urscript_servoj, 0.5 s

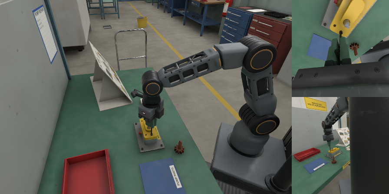R joints -30 17 95 0 67 41, 451 229 130, 0 1 -100, -18 -98 -1, 4. Torso joints 381. Base. Camera 241 696 633, 36 -72 -59, -90 -44 -1
servoj([-0.5269, 0.3007, 1.6618, 0.0056, 1.1746, 0.7085])
rq_move(243)
set_torso([0.381])
set_base([0.000, 0.000, 0.0000])

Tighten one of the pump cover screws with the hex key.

servoj([-0.5369, 0.2999, 1.6622, 0.0022, 1.1766, -0.4626])
rq_move(255)
set_base([0.000, 0.000, -0.0002])
